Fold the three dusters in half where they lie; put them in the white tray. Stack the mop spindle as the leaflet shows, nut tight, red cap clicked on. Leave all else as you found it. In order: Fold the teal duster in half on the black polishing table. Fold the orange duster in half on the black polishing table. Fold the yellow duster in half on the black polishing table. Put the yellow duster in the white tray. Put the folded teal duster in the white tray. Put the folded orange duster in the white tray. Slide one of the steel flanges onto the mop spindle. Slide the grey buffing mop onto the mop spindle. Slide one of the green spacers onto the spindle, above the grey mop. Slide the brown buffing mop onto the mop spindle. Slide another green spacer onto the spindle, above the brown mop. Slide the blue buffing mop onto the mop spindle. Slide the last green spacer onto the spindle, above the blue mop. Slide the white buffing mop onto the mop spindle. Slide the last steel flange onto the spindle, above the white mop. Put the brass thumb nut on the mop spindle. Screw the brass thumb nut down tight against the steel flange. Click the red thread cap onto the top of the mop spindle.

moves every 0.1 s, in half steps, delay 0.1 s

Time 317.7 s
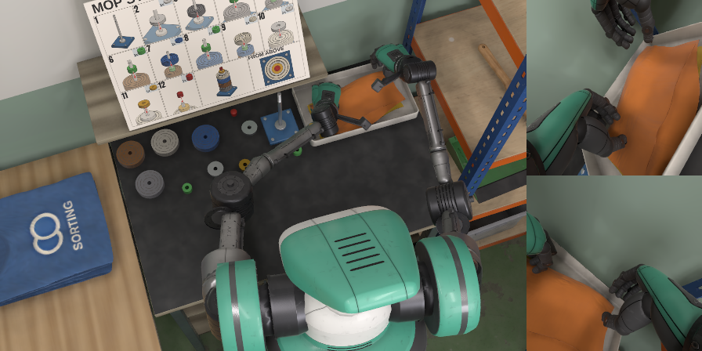C566 R566908504496599514460486591034t515522624i521571626m504572626r487572621l472574609e593880395 L528922488493597523481521404026t516475625i521434626m504433625r488433621l472431609e469861394

L489500511i500500499
L489500511
L491500510t499499500
L494500507t499499499
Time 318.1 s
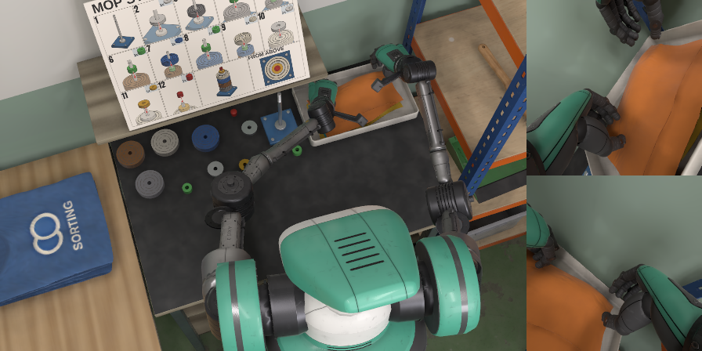C566 R566908504496599513460486591034t515522624i521571626m504572626r487572621l472574609e593880395 L526922490493597523481521404025t514474625i521434625m504433625r488433621l472431609e469861394

Lt499498499
Li500500501
Lt500499500i500498501m500499501r500501500l500501500
Lt501494499i500501500m500501500r500505500l500505500
Lt502488497i500505498m500503499
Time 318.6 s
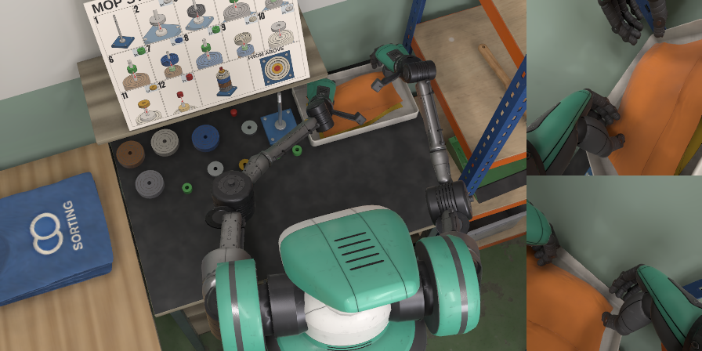C566 R566908504496599513460486591034t515522624i521571626m504572626r487572621l472574609e593880395 L526922491493597523482521404024t514472624i521433626m504433625r488434621l472432609e469861394

Lr500504500
L503500497t501497500i500502500l500502500
L506498493t500503502i500499501m500500501
L506498491t499511502i500496501m500498501r500495500l500496500
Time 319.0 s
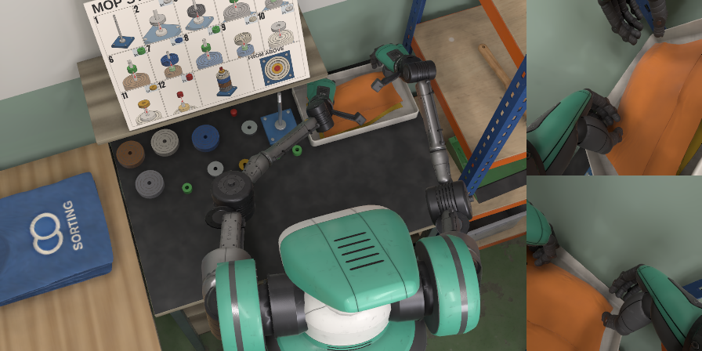C566 R566908504496599513460486591034t515522624i521571626m504572626r487572621l472574609e593880395 L526922491493597523482522404011t516463622i521437624m504436624r488438621l472436609e469861394

L506498493t499509502l500495500
L506500493
L505500495
hold
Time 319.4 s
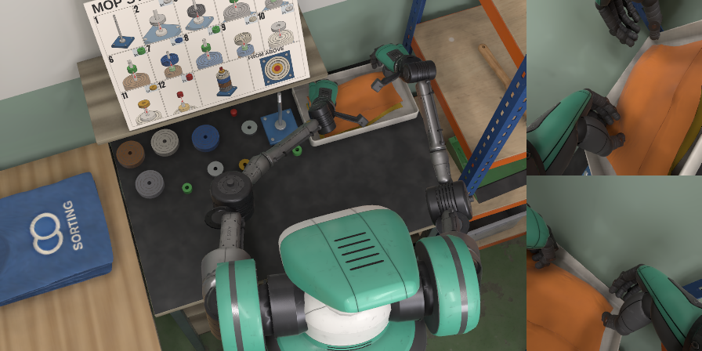C566 R566908504496599513460486591034t515522624i521571626m504572626r487572621l472574609e593880395 L527922489493597523481522404023t515472625i521434625m504434625r488433622l472432609e469861394

hold
hold
R499500498500498500500t500497501i500503500m500503500r500503500l500503500 L500482500t501503499i500497500m500497500r500497500l500497500
R495500497500496500500t500491501i500509500m500509500r500509500l500507500 L500464500498500499500t501510499i500492500m500492500r500492500l500491500
